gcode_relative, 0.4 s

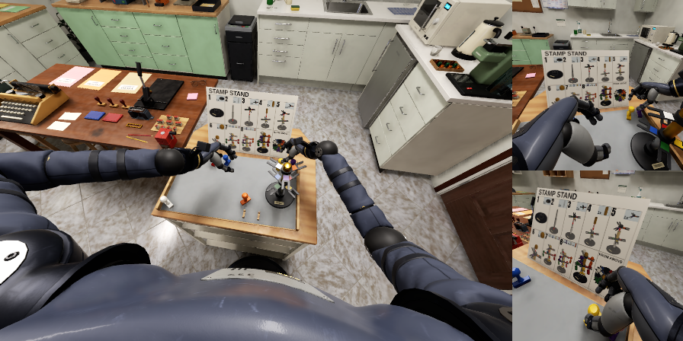R 604 -43 107, -8 53 -85, 99 15 0, 26, tips 15 19 124, 15 75 126, 6 44 74, -10 40 66, -21 39 60. L 460 147 213, 7 -61 -79, -99 -12 1, 42, tips 15 -18 124, 24 -75 125, 7 -75 125, -10 -40 66, -22 -40 59. Base. Head 8 57. Camera 119 10 715, 54 7 -84, 14 -99 0

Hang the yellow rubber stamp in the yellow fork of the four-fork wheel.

T1 G91 G1 X0.0 Y0.0 Z0.0 A0.0 B0.0 C0.0 S25.4
T2 G91 G1 X-11.9 Y15.3 Z-2.5 A-3.2 B-0.7 C9.1 S42.1
